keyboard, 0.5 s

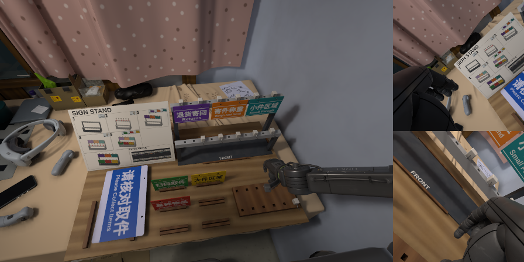R 277 644 315, 10 99 2, -14 0 99, 19, tips 13 17 105, 13 62 106, 5 37 62, -8 34 55, -18 33 50. L -411 240 81, 0 100 0, 14 0 -99, 81, tips 13 10 103, 18 -89 104, 3 -90 105, -11 -90 102, -24 -88 86. Base. Head -8 50. Camera 822, 0 77 64, 100 0 0

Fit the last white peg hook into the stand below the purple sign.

R> d98 f29 s45 x1 L> d1 s1
